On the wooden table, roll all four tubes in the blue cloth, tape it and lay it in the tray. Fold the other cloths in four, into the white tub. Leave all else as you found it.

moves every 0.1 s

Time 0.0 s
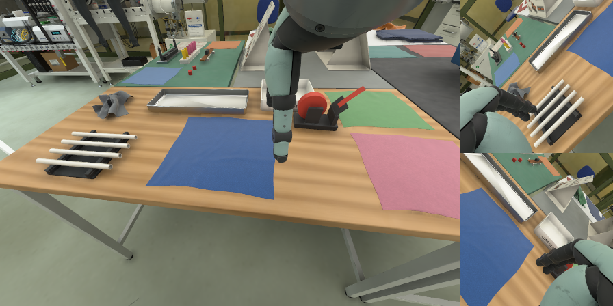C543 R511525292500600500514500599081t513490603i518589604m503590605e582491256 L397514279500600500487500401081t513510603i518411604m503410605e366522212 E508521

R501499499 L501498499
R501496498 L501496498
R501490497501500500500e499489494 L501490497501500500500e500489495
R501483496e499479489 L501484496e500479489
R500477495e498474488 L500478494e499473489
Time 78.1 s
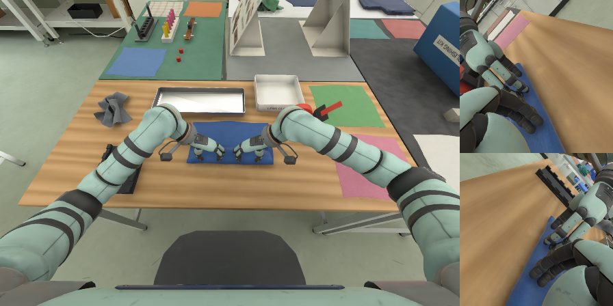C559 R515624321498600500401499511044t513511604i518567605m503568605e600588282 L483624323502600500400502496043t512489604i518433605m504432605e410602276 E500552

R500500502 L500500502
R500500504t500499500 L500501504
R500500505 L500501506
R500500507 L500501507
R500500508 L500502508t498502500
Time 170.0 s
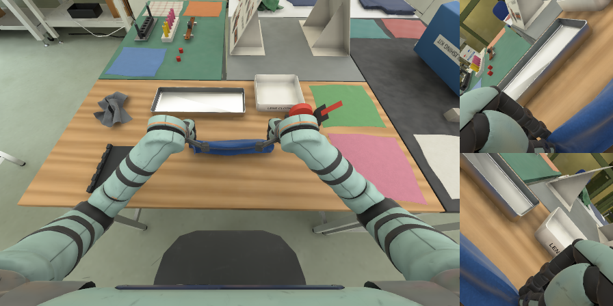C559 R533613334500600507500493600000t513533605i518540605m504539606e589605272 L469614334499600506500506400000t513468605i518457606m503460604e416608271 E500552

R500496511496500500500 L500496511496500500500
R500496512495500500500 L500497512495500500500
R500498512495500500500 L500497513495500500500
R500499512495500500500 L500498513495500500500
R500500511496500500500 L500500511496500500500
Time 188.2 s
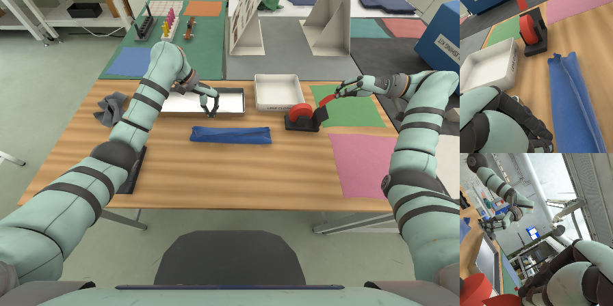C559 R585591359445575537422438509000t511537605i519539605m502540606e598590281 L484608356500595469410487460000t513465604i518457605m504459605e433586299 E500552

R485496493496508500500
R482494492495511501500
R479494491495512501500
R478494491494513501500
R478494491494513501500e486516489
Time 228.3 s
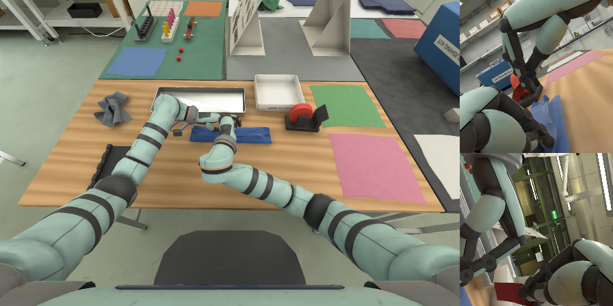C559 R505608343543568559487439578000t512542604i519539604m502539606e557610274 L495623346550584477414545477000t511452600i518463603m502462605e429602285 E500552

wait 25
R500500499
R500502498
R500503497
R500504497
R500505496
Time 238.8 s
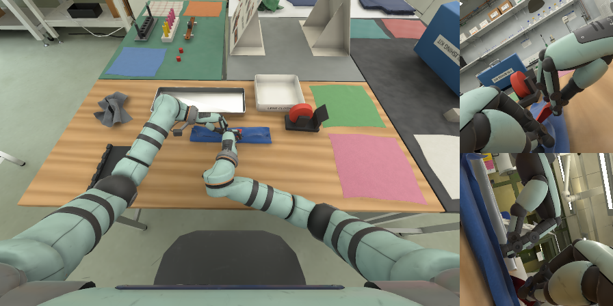C559 R506621339543568560487439578000t512543604i519539604m502539606e560614269 L495623346550584477414545477000t511452600i518463603m502462605e429602285 E500552

hold
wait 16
R501500499498500500500
R501500499496500500500
R501500498495500500500
R501501498495500500500
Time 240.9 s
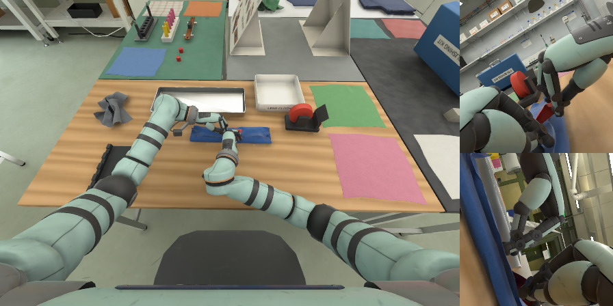C559 R506621339543571556487444582000t512543604i519539604m502539606e560614268 L495623346550584477414545477000t511452600i518463603m502462605e429602285 E500552

R501501499496500500500
R501500499497500500500e499498503
R500499499498500500500e500498503
hold
hold
hold
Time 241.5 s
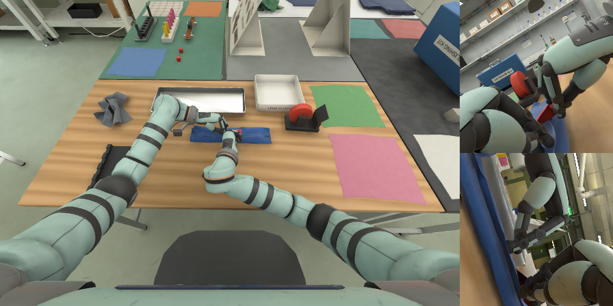C559 R506622339543573553487447584000t512543604i519539604m502539606e559614269 L495623346550584477414545477000t511452600i518463603m502462605e429602285 E500552

hold
L500498499
L501496500
L502494501
L502492501501500500500
L505493503504501502500
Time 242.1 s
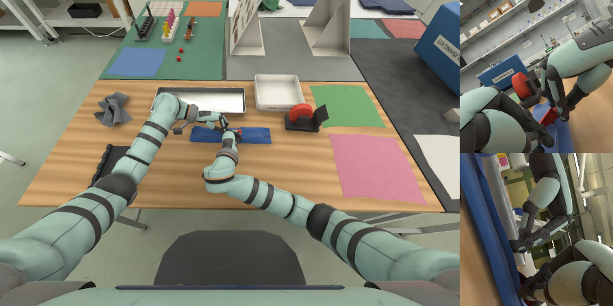C559 R506622339543573553487447584000t512543604i519539604m502539606e559614269 L495621347550584477414545477000t511452600i518463603m502462605e429601285 E500552

L508494504506501505500
L510495505506501506500t503499500i499504498m501501498
L510497505507501505500t502504503i500501499m501499499
L510498504507501505500t501508505i501498499m501498500
L510497503507501506500t500509504i501498499
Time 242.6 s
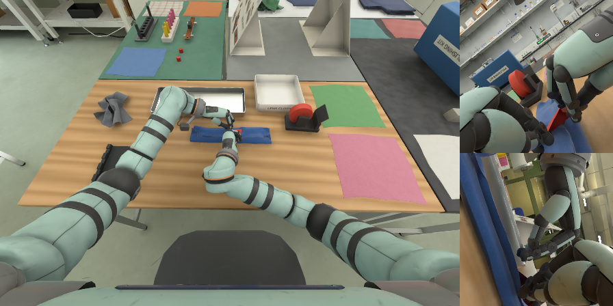C559 R506622339543573553487447584000t512543604i519539604m502539606e559614269 L500620350541590487409539484000t512453601i518460604m503460605e432599288 E500552

L511497502506501505500t500510503i501499500
L511498501505501504500t499512503i501498501m500499500
L511499500504501503500t499508503i501501501m500501500
L511499499504500503500t498507503
L511500498505500503500t498507502
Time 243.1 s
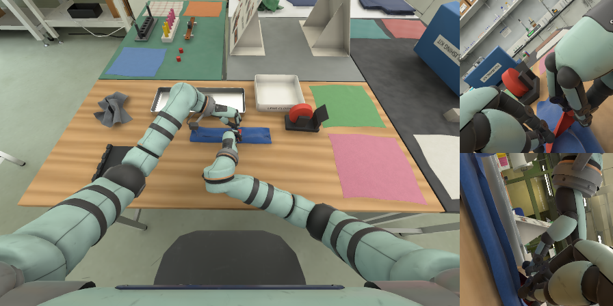C559 R506622339543573553487447584000t512543604i519539604m502539606e559614269 L505620351533594495406533489000t512454601i520460604m503460605e435598290 E500552

L511501498504500503500t497508502i500499500m500499500
L508503498503500502500t499502500i499504499m501505499e502499502
L504505498t500493496i498509496m501508497e498498502
L501505499t502484491i497515493m501511495e498498502
L501505499i496512493e498498502
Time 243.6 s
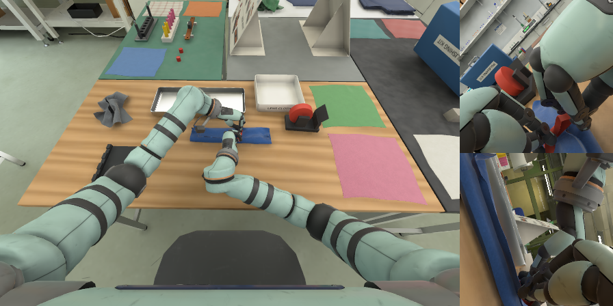C559 R506622339543573553487447584000t512543604i519539604m502540606e559614269 L509623351530595499405530491000t512452600i520464603m503464604e436598290 E500552

L501504499t502487492
Lt503489494i499513493
Lm500503498
hold
Lt504490494i499512493
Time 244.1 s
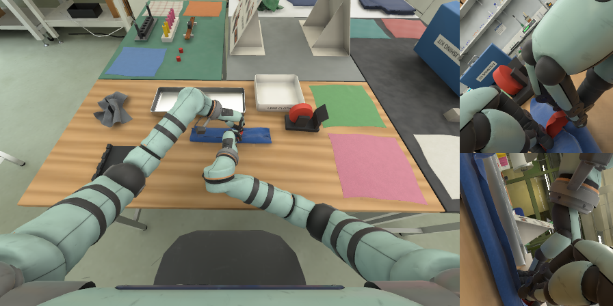C559 R506622339543573553487447584000t512543604i519539604m502540606e559614269 L509624351531595499405530491000t511449598i517464603m504468602e435597290 E500552

hold
hold
L500499499i498512494
hold
Rt503514494i497490495m502494496
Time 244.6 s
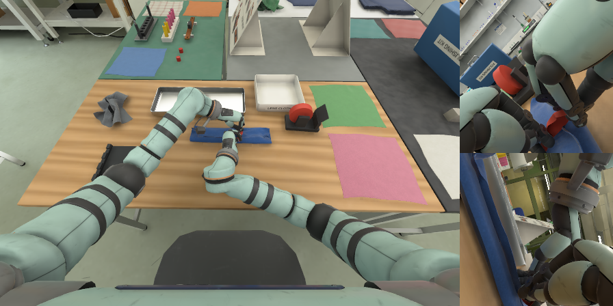C559 R506622339543573553487447584000t512543604i519539604m502539606e559614269 L509624351531595499405530491000t512449598i518463604m504468602e435597290 E500552

R501498499t502501499i499499499m501502498
Rt501487501i499511501m502513499
Rt501482501i499516501m501515499
Rt501479502m501514500
Rt501472503i500512501m502514501
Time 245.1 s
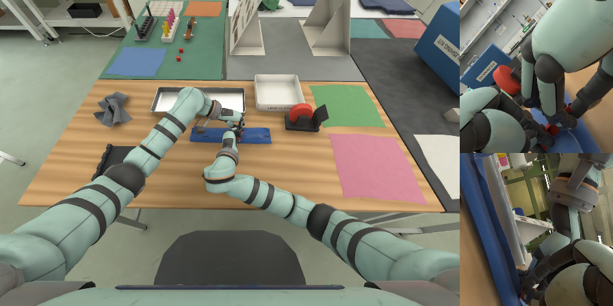C559 R507622339543573553487447584005t513534603i519551605m503552605e559614269 L509624351531595499405530491000t512449598i518463604m504468602e435597290 E500552

Rt501479500i499505500
Rt500487500m500501500
Rt499499500m499497500
R500498498t499505501
Rt499507500
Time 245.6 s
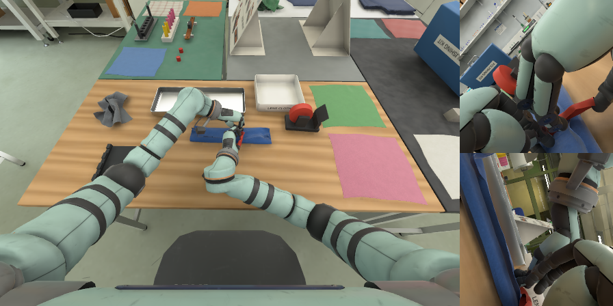C559 R506622339543573553487447584025t513518604i518556605m503556605e559614268 L509624351531595499405530491000t512449598i518463604m504468602e435597290 E500552

R500498499t500505500
Rt500503500
hold
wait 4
R500498498
R500498497
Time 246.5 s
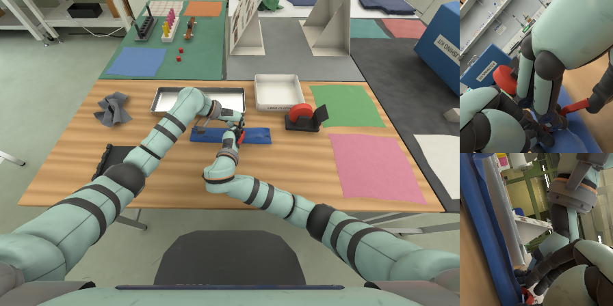C559 R506622338543573553487447584020t513523604i518556605m503556605e559614268 L509624351531595499405530491000t512449598i518463604m504468602e435597290 E500552

R500498495
R499497494
R499497493
R499497491
R499496491
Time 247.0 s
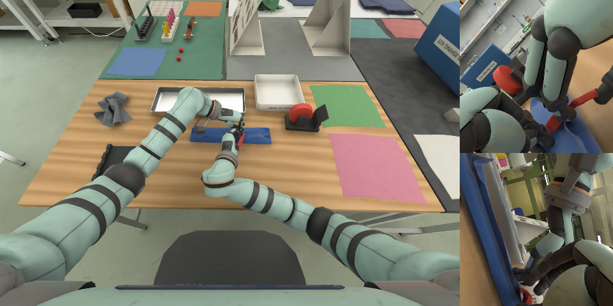C559 R506621335543573553487447584020t513523604i518556605m503556605e559615266 L509624351531595499405530491000t512449598i518463604m504468602e435597290 E500552

R499495492
R500495492
R501494492
R501494493
R502494493
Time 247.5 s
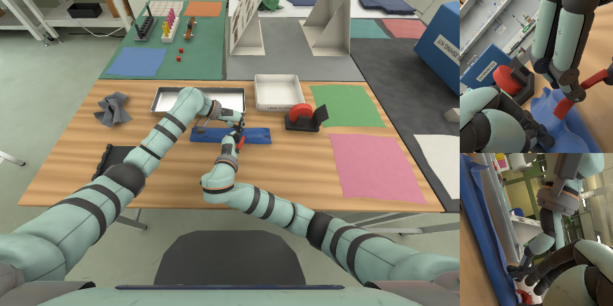C559 R506619331543573553487447584020t513523604i518556605m503556605e558616264 L509624351531595499405530491000t512449598i518463604m504468602e435597290 E500552

R502494493
R501494494
R501495495
R501496496
R501497497
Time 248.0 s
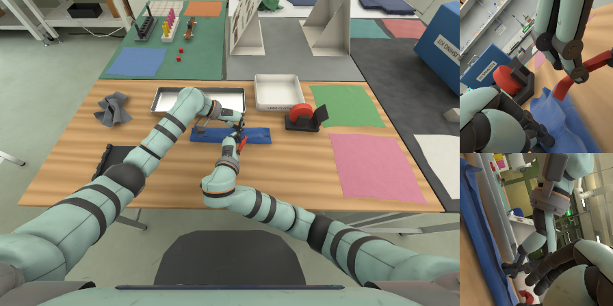C559 R506616329543573553487447584020t513523604i518556605m503556605e558617262 L509624351531595499405530491000t512449598i518463604m504468602e435597290 E500552

hold
hold
R500498499
Re500498503
hold
hold
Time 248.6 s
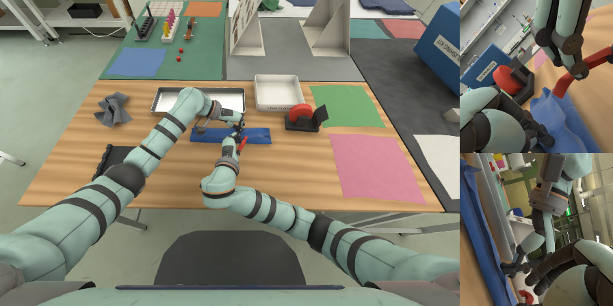C559 R506616328543573553487447584020t513523604i518556605m503556605e558617263 L509624351531595499405530491000t512449598i518463604m504468602e435597290 E500552

hold
hold
hold
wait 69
L500498499
R500498499 L499496499
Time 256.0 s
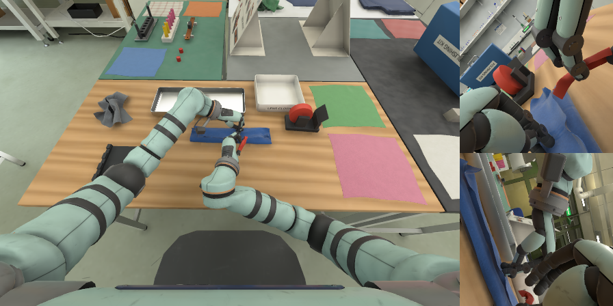C559 R506616328543573553487447584020t513523604i518556605m503556605e558617263 L509624351531595499405530491000t512449598i518463604m504468602e435597290 E500552

R501497499 L498492499
R501496499500499500500 L497490499500500499500
R502496499498494500500 L493492500499500497500
R502496499497489500500 L488496500499500495500
R502497499497488501500 L486498500499499494500
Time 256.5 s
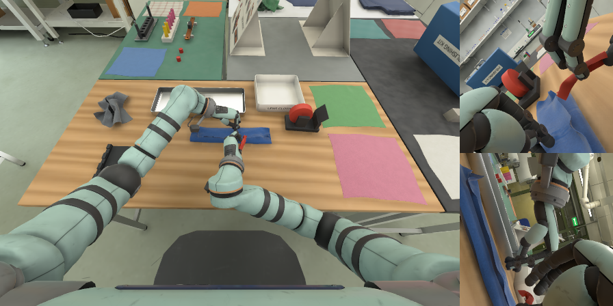C559 R507615328537575555478450584020t513523604i518556605m503556605e563616264 L504621351536593498407535490000t512449598i518463604m504468602e433598290 E500552

R503497499497487501500e525493511 L485499500498499494500t500514507i500495501m499490503
R503496500497487501500 L485499500498500494500
R503497500497488501500 L487500500499500494500t500513506i501497499m498491502
R502497500497491500500 L490503497499500496500t500512504
R501497499498495500500 L494505492499500498500t500513504i501497499m498492503
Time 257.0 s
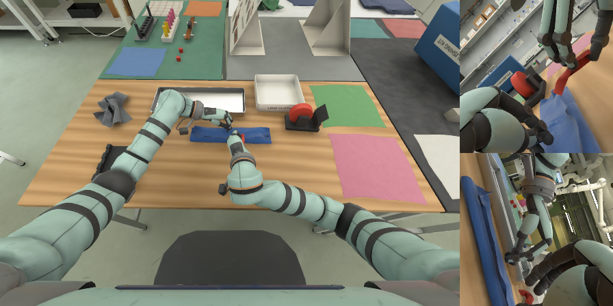C559 R508614329525578557461454580020t513523604i518556605m503556605e575612268 L498622351544589496411544489000t511451600i519461602m504464601e428600287 E500552

R501498499 L498504489t500509504i501499500m498493503
L500502488t499509504
L500500490
L500499492t498511504i501498501
L500498494i501498501
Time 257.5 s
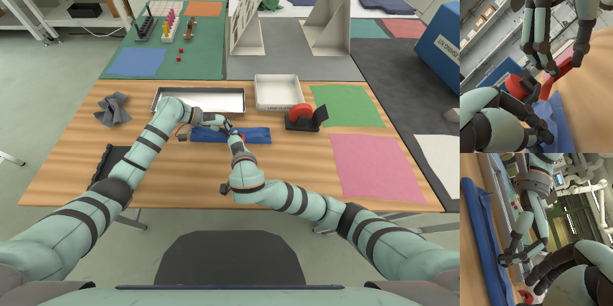C559 R508614329524579557461454580020t513523604i518556605m503556605e576612269 L497623346545589496411544488000t512452601i519461602m503463601e426603283 E500552

R500499499 L501498496m499494502
Li502498501
Lm500495502
L500499499t497510503
hold
Lt497507502i500501500m500498502
Lt499497498i498507498m500504501
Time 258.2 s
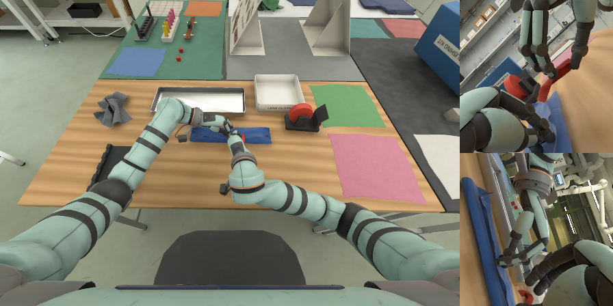C559 R508614329524579557461454580020t513523604i518556605m503556605e576612269 L498623346545589496411544488000t513452602i521461603m503462601e426603282 E500552

Lt500488492i497512495m501507499
Lt501485490i496512495m501508498
L500499499
L500500499t504489493i500512494
L500501499
